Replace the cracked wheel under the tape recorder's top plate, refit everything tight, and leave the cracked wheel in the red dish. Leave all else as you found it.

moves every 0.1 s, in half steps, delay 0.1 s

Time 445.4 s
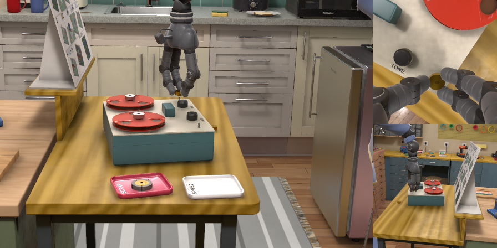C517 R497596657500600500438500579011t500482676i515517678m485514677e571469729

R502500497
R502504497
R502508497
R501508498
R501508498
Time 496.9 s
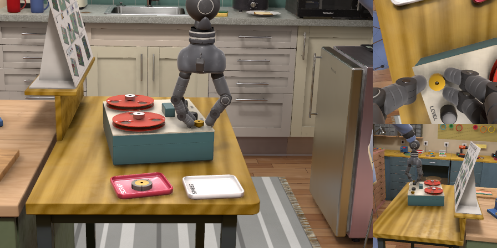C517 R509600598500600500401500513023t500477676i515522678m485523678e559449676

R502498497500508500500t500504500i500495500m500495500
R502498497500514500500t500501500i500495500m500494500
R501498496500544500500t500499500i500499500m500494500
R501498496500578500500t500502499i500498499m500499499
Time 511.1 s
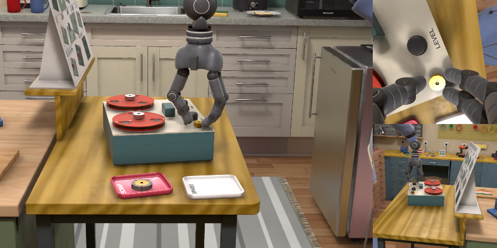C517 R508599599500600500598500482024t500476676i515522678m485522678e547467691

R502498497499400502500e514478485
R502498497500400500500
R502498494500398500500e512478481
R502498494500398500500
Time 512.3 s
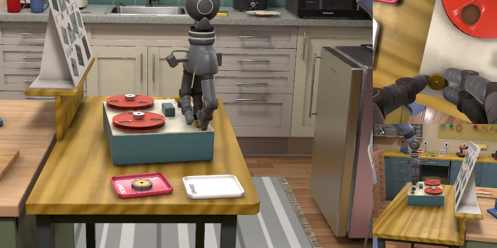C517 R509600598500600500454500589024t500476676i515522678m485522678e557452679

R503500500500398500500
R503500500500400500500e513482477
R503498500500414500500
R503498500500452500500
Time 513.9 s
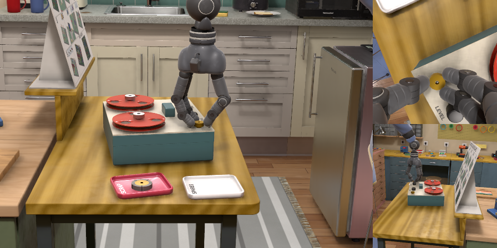C517 R509600598500600500407500537015t500481676i515520678m485517679e560447674

R499498494500602500500t500509496i500490497m500493496
R499498494500600500500t500510495i500491497m500492496e479524521
R498498496502600501500t500510496i500491497m500491497
R500498497502602501500
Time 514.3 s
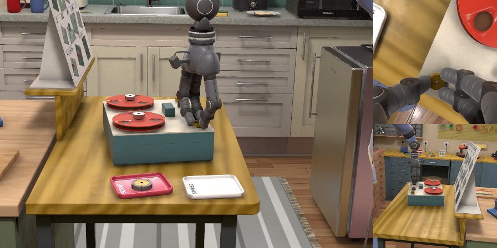C517 R509600598500600500455501589011t500483675i515516678m485516677e557452679

R500498497500602500500m500493498e480528523
R498498499500600500500
R498498499502600501500
R498500499502602501500e484526518
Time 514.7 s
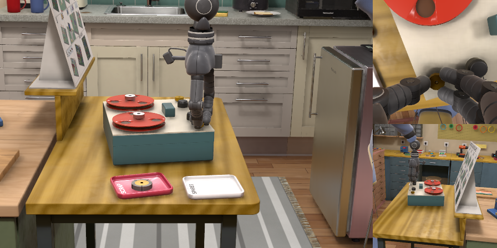C517 R508600598500600500526500597010t500483675i515516677m485515677e553457683

R498500499500602500500
R500498500500602500500
R500500500500600500500e484526518
R500500500501600498500
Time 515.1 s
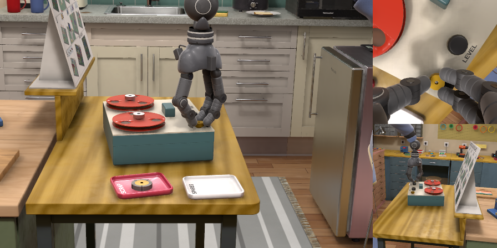C517 R508600598500600499584500554010t500483675i515515677m485515677e550462688

R500498500503602500500e485524513
R502500501502598501500
R502500501502584501500e489520514
R502500501500572500500
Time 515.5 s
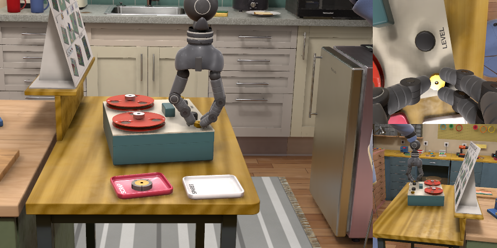C517 R508600598500600500599500486010t500483675i515516677m485515677e547467691

R503500500500568500500
R503500500500566500500e490516510
R503500500500566500500
R503498500501566498500
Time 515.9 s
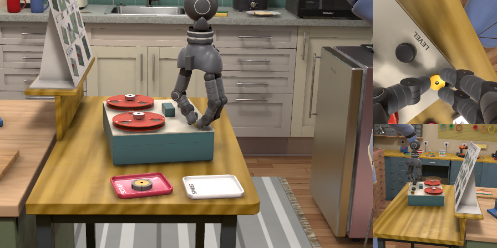C517 R508600599500600499581500441010t500483675i515516677m485515677e546470693

R503500500501566498500e491516508
R503500500502566501500
R504498498502564501500
R504500498500564500500
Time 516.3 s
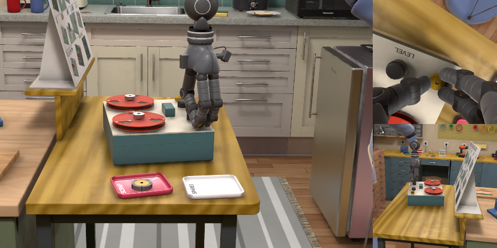C517 R508600599500600500544500410010t500483675i515516677m485515677e544473695

R504500498500566500500e493516510
R504500498500566500500
R504498498500566500500
R504500498500566500500e492516507
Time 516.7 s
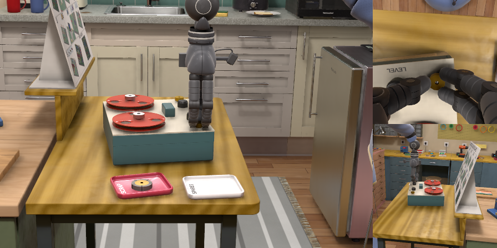C517 R508600599500600500498500400010t500483675i515516677m485515677e543476696

R504500498500566500500t500509497i500493498
R505498496500566500500
R505500496500566500500m500492497
R504500495501566498500t500510496e492514501
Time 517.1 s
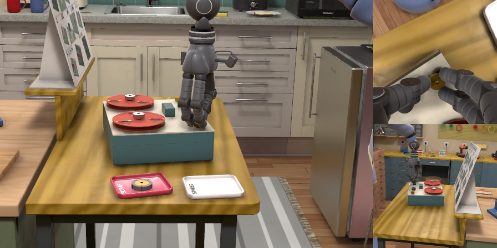C517 R509600599500600499452499412010t500483675i515515678m485516677e541479698

R504500495501566498500
R502498497500486500500
R501498498
hold
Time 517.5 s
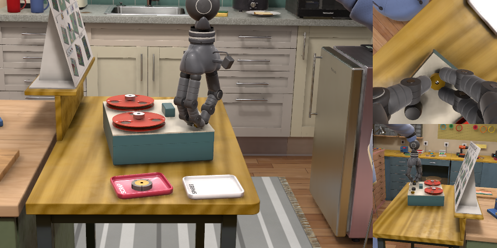C517 R509600599500600500440500420010t500484675i515516678m485515677e540481699

hold
hold
R502498497502516501500
R502498497502528501500
R502500497502522501500
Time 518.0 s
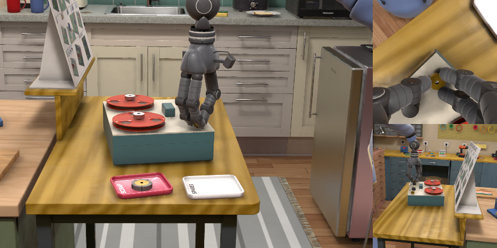C517 R509600599500600500439500421009t500484675i515516678m485515677e540481699

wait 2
R501498498t500507498i500494498m500493498
Rt500502499i500498499m500498499
R502496497t500499500i500501500m500501500
R502492497t500498500i500502500m500502500
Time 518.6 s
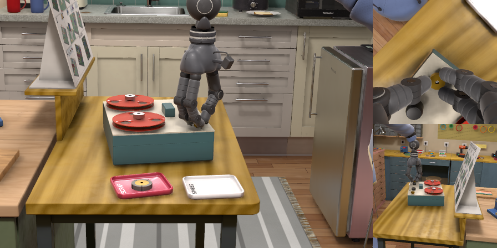C517 R509600599500600500431500427010t500483676i515515678m485516678e540481698

R501478498t500497500i500503500m500503500
R501460498t500496500i500504500m500504500e516480505
R502438497t500487500i500513500m500512500e526466505
R501420496t500482501i500519500m500517500e532458504
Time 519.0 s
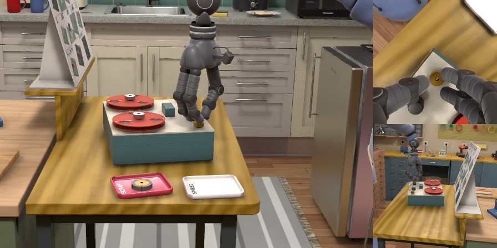C517 R509596599499600500431500427016t500480676i515519678m485519678e542479699

R500410497m500515500e535456504
R501410498t500491501e537454501
R501420498e543444493
R502436497e545440487
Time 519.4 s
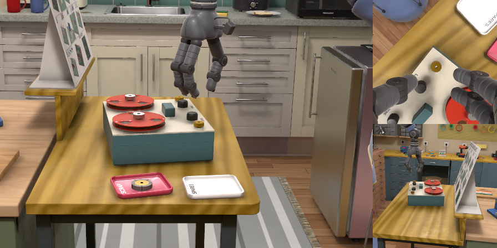C517 R509578599499600500431499427051t500463677i515536678m485536678e549469699

R501462496e530462490
Re511488499
hold
hold
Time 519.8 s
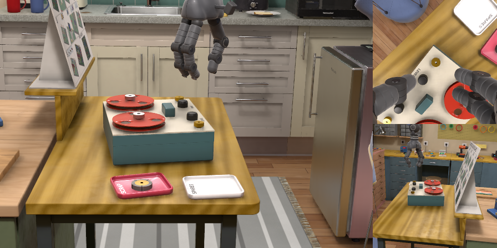C517 R509569599499600500431500427053t500462677i515537678m485537678e556460696

hold
R504498498500500500500
hold
R502498497
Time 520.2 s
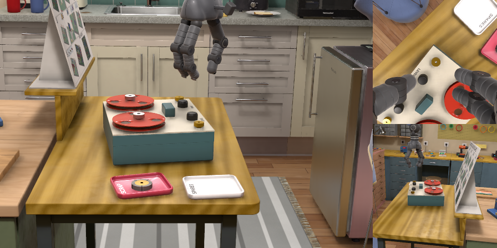C517 R509570599500600500431500427053t500462677i515537678m485537678e556461697

hold
hold
hold
hold
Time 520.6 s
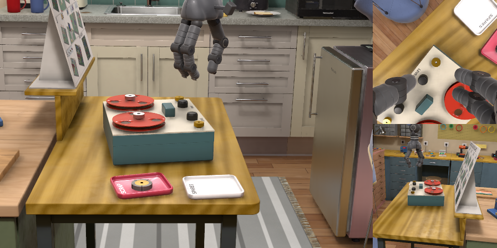C517 R509570599500600500431500427053t500462677i515537678m485537678e556461697

hold
hold
hold
hold
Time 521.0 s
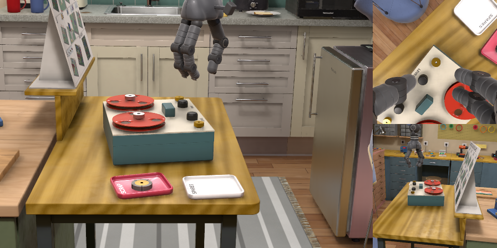C517 R509570599500600500431500427053t500462677i515537678m485537678e556461697

done
